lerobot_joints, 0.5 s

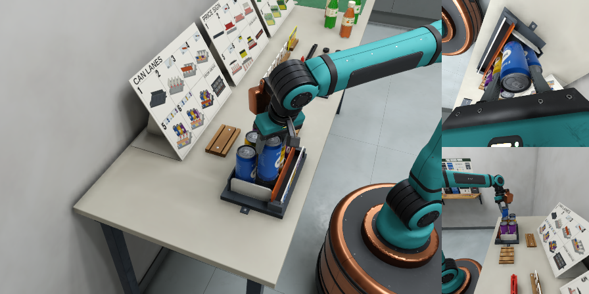R joints -18 -7 104 -15 81 85, 582 110 196, 11 -23 -97, 90 43 0, 57. Camera 695 858 861, 2 -74 -67, -100 -2 -1
{"j1.pos": -18.1, "j2.pos": -7.2, "j3.pos": 104.2, "j4.pos": -15.1, "j5.pos": 81.2, "j6.pos": 84.5, "grip.pos": 51}

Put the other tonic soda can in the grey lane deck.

{"j1.pos": -17.9, "j2.pos": -6.6, "j3.pos": 108.9, "j4.pos": -15.4, "j5.pos": 76.0, "j6.pos": 85.7, "grip.pos": 42}
